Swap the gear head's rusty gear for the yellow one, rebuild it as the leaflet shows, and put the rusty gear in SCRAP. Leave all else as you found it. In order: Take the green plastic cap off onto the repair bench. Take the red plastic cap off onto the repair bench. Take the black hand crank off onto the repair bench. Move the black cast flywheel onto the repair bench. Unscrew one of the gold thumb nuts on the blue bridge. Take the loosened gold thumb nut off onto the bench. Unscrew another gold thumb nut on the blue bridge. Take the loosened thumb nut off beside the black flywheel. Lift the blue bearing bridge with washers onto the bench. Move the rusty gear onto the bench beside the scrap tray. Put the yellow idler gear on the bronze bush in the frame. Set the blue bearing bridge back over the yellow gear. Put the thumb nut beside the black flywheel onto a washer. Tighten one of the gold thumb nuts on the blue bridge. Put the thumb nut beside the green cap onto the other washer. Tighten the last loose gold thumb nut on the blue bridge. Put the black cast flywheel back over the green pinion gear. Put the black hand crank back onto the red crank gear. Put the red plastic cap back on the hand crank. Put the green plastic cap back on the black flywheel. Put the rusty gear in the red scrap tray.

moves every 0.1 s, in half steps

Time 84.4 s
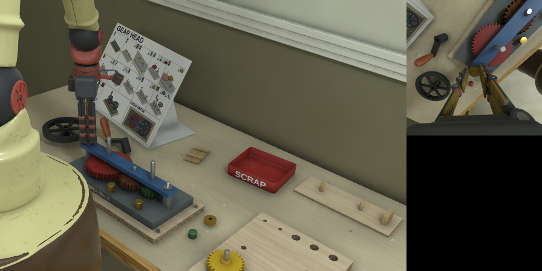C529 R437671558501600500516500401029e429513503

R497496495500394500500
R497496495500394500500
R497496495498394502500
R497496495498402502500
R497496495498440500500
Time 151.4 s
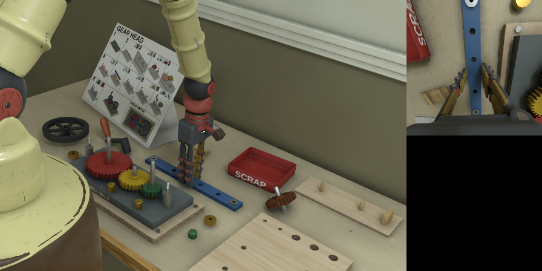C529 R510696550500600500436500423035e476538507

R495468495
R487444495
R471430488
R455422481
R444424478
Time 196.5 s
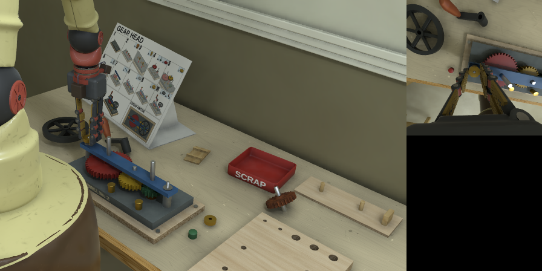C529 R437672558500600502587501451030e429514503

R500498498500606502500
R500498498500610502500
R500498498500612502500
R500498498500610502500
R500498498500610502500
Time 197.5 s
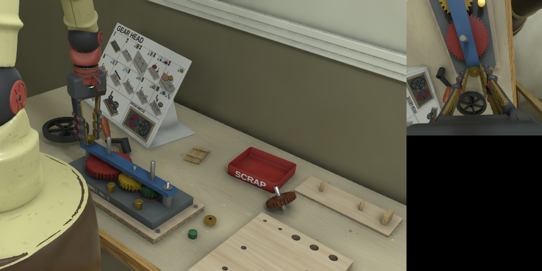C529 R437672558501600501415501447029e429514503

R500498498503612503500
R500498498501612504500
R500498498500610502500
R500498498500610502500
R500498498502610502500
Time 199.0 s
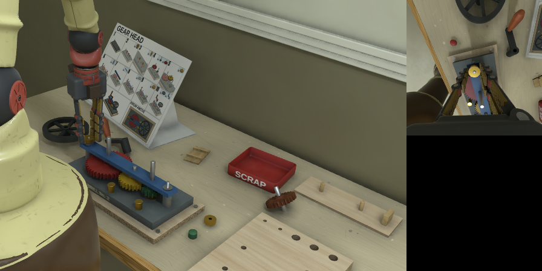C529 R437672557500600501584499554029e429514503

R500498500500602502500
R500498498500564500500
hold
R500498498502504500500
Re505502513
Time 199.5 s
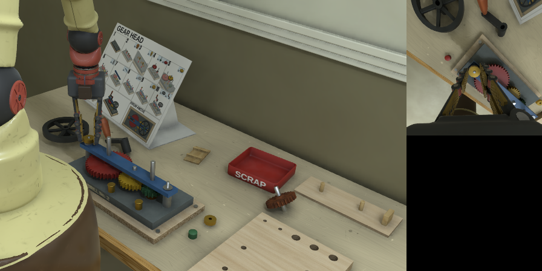C529 R437672557501600501600499507029e429514503

hold
hold
R500496498500500500500
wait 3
R500498498500498500514
R500498498500488500508
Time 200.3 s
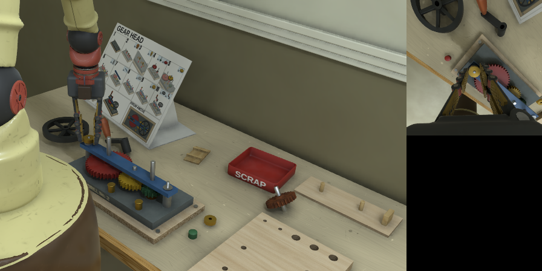C529 R437672557501600501600499507029e429514503

R500498498500446500500
R500498498500402500500
R500498500500382500500
R502496498500380500500
R503496495500382500500
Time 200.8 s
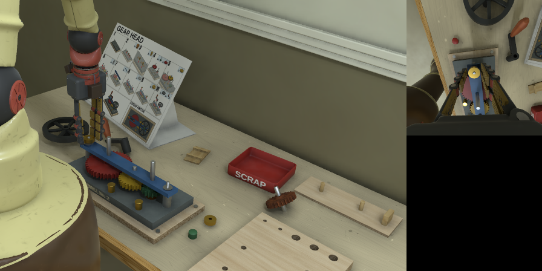C529 R437673558500600501562499579037e429514504

R501496496502382498500
R501496496502380498500
R499496496500380500500
R502498498500382500500
R502498498500382498500
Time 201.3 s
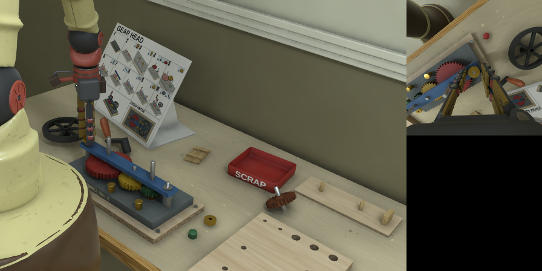C529 R437673558500600502456498590037e430514503

R502496498500380498500
R500496498500380498500
R502496498500382500500
R501496496500382500500
R502496498502382500500
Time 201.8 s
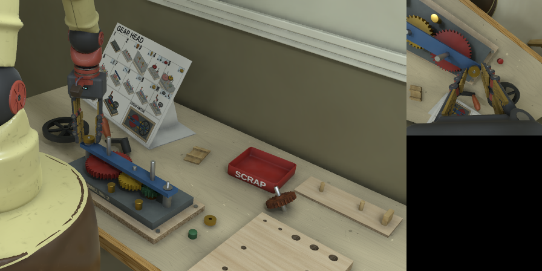C529 R437673558500600501400500499037e430514503

R499498496502382498500
R499498496500382498500
R500496498500380498500
R502496498502380500500
R502496498502382500500
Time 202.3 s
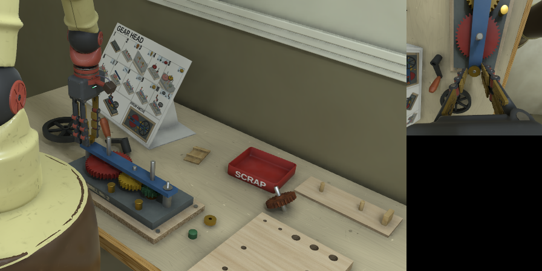C529 R437673558500600502458501409037e430514503

R501496496500382498500
R500496498500382498500
R500498498500382500500
R500498498502382500500
R501496496502380498500
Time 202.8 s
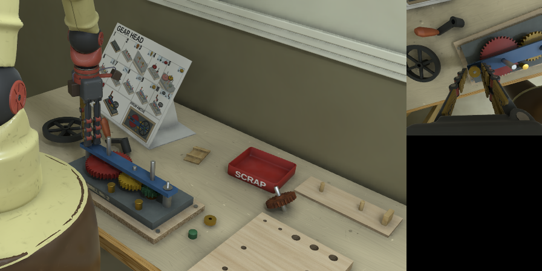C529 R437673558500600501563501423037e430514503

R501496496500388498500
R500496498500432500500
hold
R502496498500498500500
R501496496500500500500
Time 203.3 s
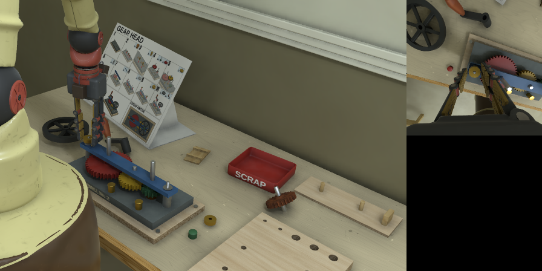C529 R437673558500600501594500466037e429514503

hold
hold
R502496498500502500484
hold
R502498498500502500500
R499498496500510500500
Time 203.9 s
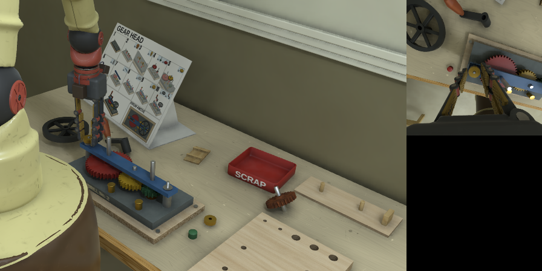C529 R437673558500600501593500464033e429514503

R499496496502548500500
R500496498502588502500
R502496498500606502500
R502496498500610502500
R500496498500610502500
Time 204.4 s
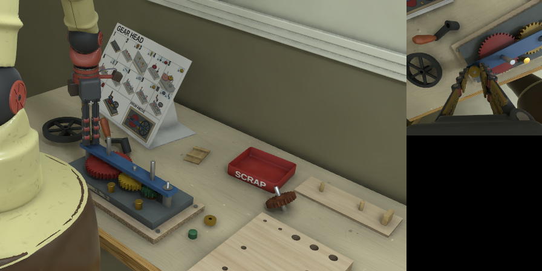C529 R437673558500600502543501410029e429514503

R500496498500610502500
R500496498500612502500
R500496498500610502500
R499496496500610502500
R499496496500610502500
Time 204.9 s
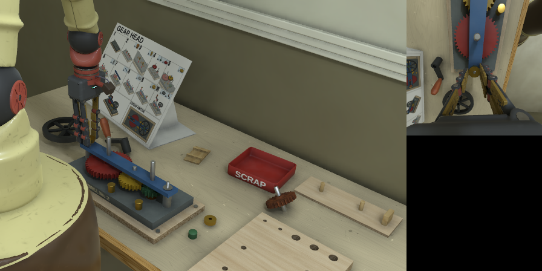C529 R437673558501600501435501424029e429514503

R499496496500610502500
R500496498500610502500
R500496498500610502500
R500496498502610502500
R500496498503610503500
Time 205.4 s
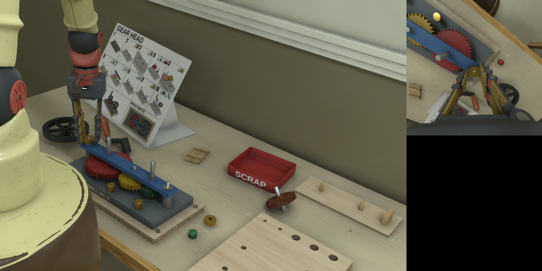C529 R437673558501600501401501517029e429514503

R500496498503610503500
R500496498500610502500
R498496498500610502500
R498496498501612504500
R500496498502612502500
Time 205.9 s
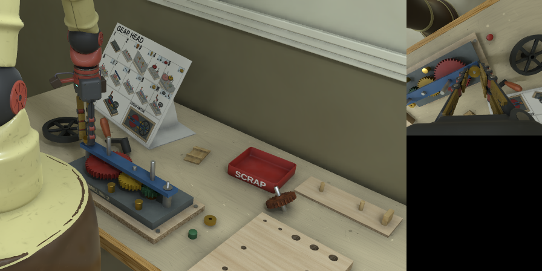C529 R437673557501600501455500590029e429514503

R500496498502610502500
R500496500502606502500
R502496500500582502500
R502498498500554502500
R502496498500476500500
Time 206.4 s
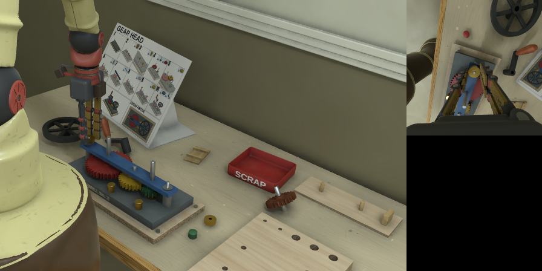C529 R437673557500600501532499595030e430514503

hold
hold
hold
hold
R498498498502532500500
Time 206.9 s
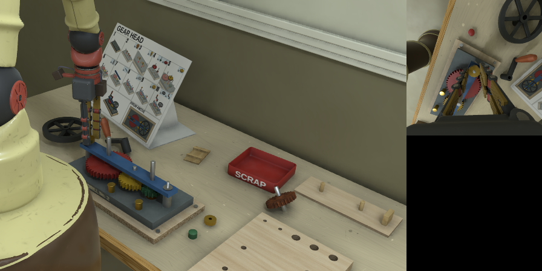C529 R437673557500600501520499598030e429514503

R498498498502560500500
R498496498502546502500
R500496498500518502500
hold
hold
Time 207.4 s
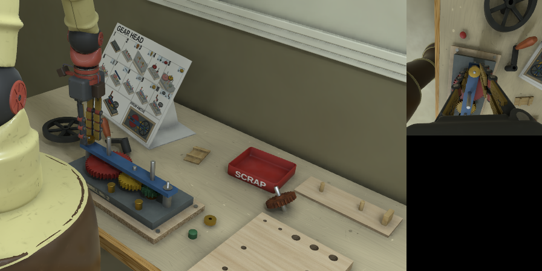C529 R437673557500600501545499589029e429514503

R500496498502502500515
R500494498502502500512
hold
R500492498500500500500
hold
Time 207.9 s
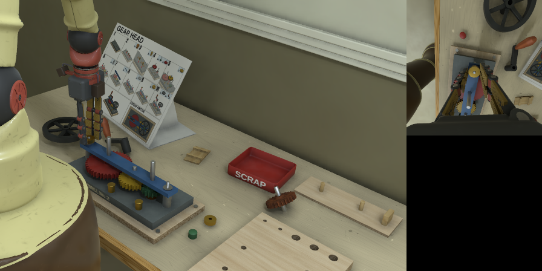C529 R437672558501600501545499589034e429514503

R502490498
R501486496
R501474496500496500500
R506450492500478500500
R514426489500458500500
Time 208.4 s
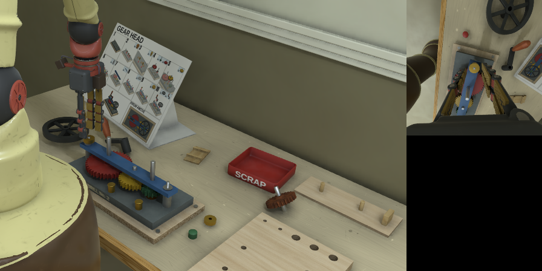C529 R438665557501600501535499594042e429510499

R534418478500442500500
R556426465500434500500
R574448455498432500500
R583468451498432500500
R589486447498430498500
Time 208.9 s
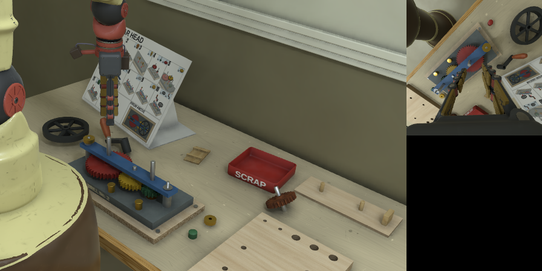C529 R455650547499600502474498597042e435500485

R591496447500430498500
R588502445500432498500
R588506443500432498500
R590508443500430498500
R590508445499430496500
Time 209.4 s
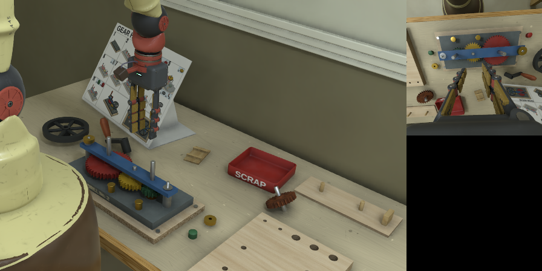C529 R480652533499600502421498561042e446499479

R590510445499432496500
R588512445500432498500
R588516445500432498500
R588522445499432496500
R585530448499430496500
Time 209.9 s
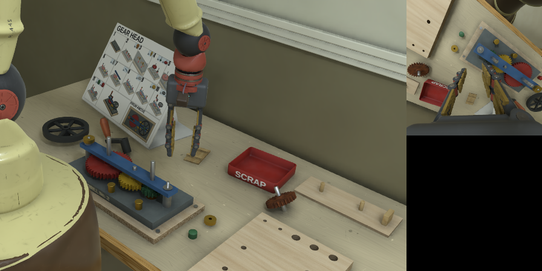C529 R501656521499600502400499507042e459503475

R581540449499430496500
R574554455499432496500
R565564459500432498500
R550572468500436498500
R534574478501440496500
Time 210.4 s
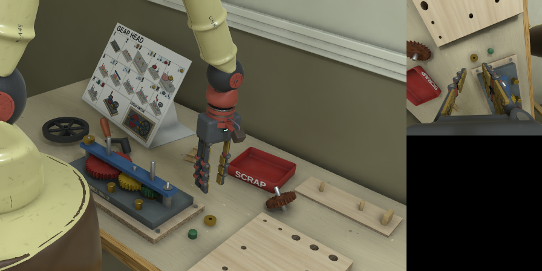C529 R521673509499600501419500442042e476514476

R517568486501450496500
R506554492500462498500
R499536496500476498500
R497520497502488498500
R497508497502494498500
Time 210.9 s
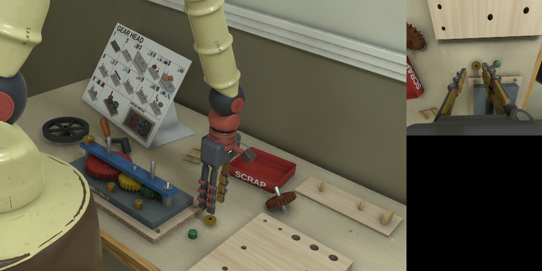C529 R523685508499600501437501423042e483523479

R498500498
hold
hold
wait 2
R496498499
R494496501
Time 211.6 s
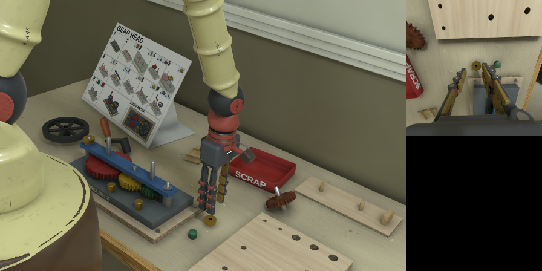C529 R523685508500600501437501422042e483524479

hold
hold
hold
R497506497
R497514495498502500500
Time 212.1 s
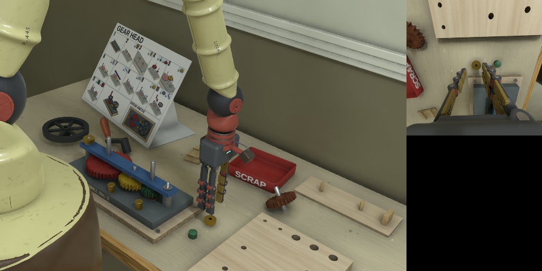C529 R523685508500600501437501422042e483524479

R496526493
R496534493
R496534493500502500500
R497526497
R496518499
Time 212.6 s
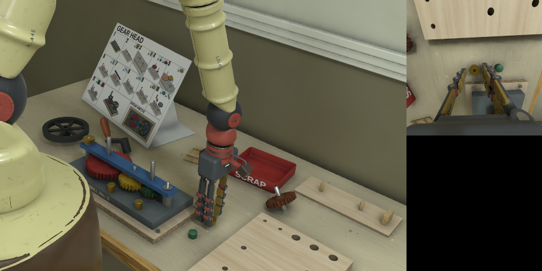C529 R522694507499600500436500423042e487530481

R496510499
hold
hold
hold
R500496500500500498480
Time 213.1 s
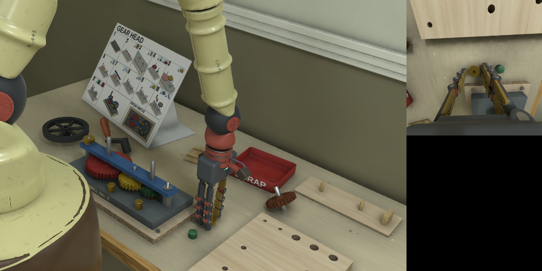C529 R522696507500600500436500423042e488532482

hold
R498498498500500500500
hold
R498496498
hold
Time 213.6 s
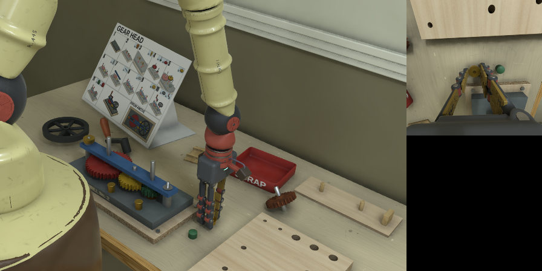C529 R522696507500600500436500423030e487532482

hold
hold
R498492498500498500500
R498484498500496500500
R496472501500488500490
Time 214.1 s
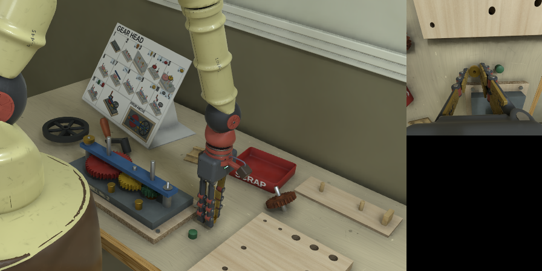C529 R522694507500600500438500422029e487531482

R492460500500478500500
R486452501500470500500
R478448501500466500500
R472448502500466500500
R468450503500466500500
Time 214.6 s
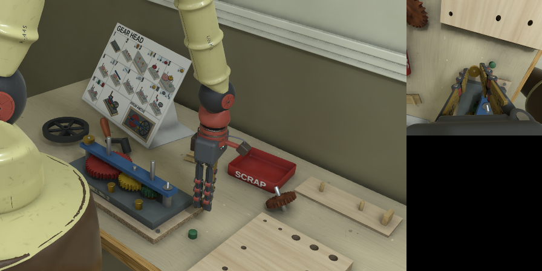C529 R517682507500600500463500407029e480521479

R464454504498464500500
R462458502498464500500
R460458503500464502500
R460458503500464502500
R460460503500466500500
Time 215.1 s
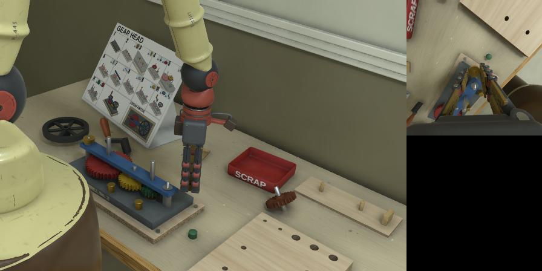C529 R507671508501600500497500400029e470511476

R458460503500466500500
R460462503500466502500
R464466502500470502500
R466476502500474502500
R469486501500476500500
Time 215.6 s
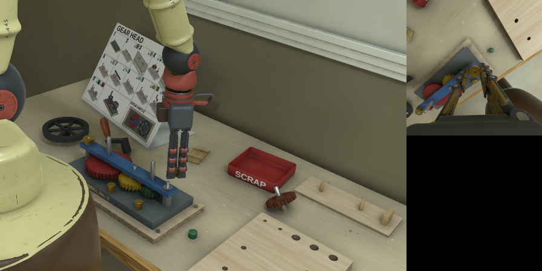C529 R496663509501600500525500403029e460504473

R475500499500482500500
R485510499500486502500
R494514499500490502500
R500510498
R502504498
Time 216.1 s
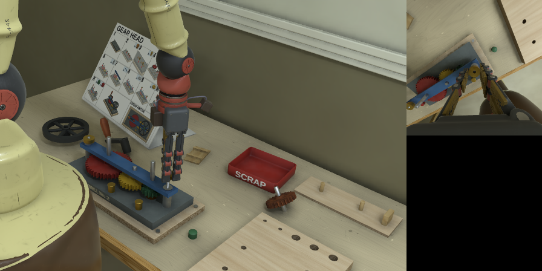C529 R494666510500600500534500406029e460505474

R500500498
hold
hold
hold
R500498498
R502500498
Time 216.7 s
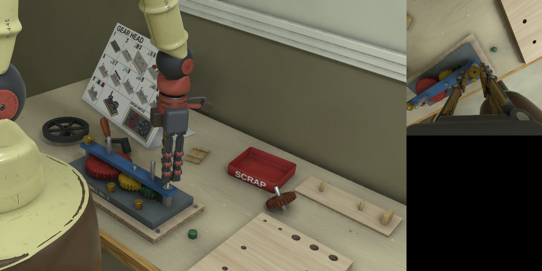C529 R494666510500600500534500406029e460505475

R502502498
R500506498
R498508498
R497508497
R499508496
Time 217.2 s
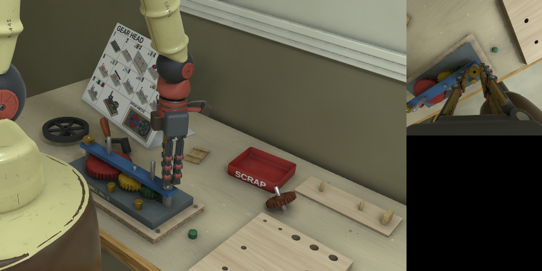C529 R494669510500600500534500406029e461507476

R500510498
R500508498
R500506498
R500504498
hold
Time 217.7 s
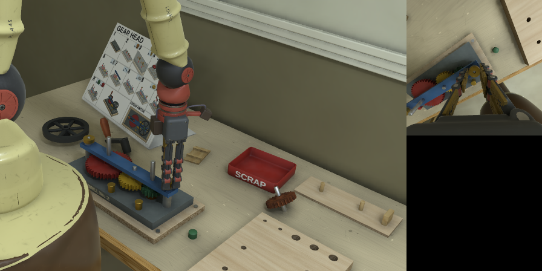C529 R494671510500600500534500406029e462508477

hold
hold
R500500498500502500500
R500500498500504500500
R500500498500510500500
R500500498500546500500
